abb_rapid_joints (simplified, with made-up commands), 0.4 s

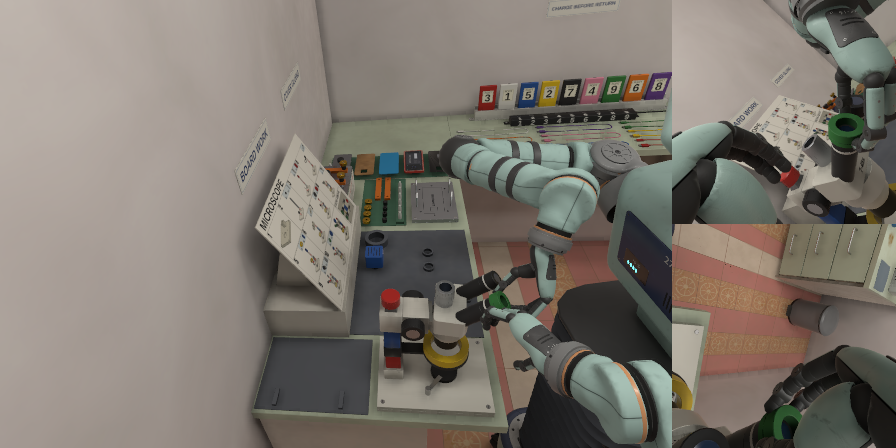R joints 101 36 -55 126 108 -108 18, 376 33 1097, 72 -17 -67, -23 86 -45, 21, tips 10 22 103, 20 50 103, 1 62 105. L joints 51 78 -17 128 121 -55 8, 415 135 1126, 20 -43 -88, -36 81 -47, 54, tips 12 -6 105, 17 -73 105, 3 -73 105. Torso joints 223. Base. Camera 623 505 1681, 3 -79 -62, -99 5 -12
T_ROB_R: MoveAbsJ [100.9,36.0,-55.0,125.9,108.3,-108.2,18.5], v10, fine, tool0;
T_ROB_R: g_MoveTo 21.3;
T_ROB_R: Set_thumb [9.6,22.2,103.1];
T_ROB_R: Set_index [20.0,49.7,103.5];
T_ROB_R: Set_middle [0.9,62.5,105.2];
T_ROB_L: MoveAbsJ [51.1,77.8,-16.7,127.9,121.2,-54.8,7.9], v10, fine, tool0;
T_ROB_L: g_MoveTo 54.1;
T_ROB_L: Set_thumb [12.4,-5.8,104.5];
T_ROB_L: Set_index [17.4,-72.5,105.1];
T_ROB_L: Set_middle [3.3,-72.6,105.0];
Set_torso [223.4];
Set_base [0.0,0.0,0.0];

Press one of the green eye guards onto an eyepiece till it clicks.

T_ROB_R: MoveAbsJ [98.7,36.3,-55.2,124.9,106.8,-108.0,16.2], v30, fine, tool0;
T_ROB_R: g_MoveTo 0.0;
T_ROB_R: Set_thumb [17.5,53.4,89.6];
T_ROB_R: Set_index [16.9,33.8,95.9];
T_ROB_R: Set_middle [3.4,45.9,100.3];
T_ROB_L: MoveAbsJ [51.8,77.4,-17.3,127.3,121.2,-55.2,8.0], v10, fine, tool0;
T_ROB_L: g_MoveTo 54.2;
T_ROB_L: Set_thumb [12.6,-5.5,104.5];
T_ROB_L: Set_index [17.3,-72.7,105.1];
T_ROB_L: Set_middle [3.4,-72.4,105.0];
Set_base [0.2,-0.1,0.0];
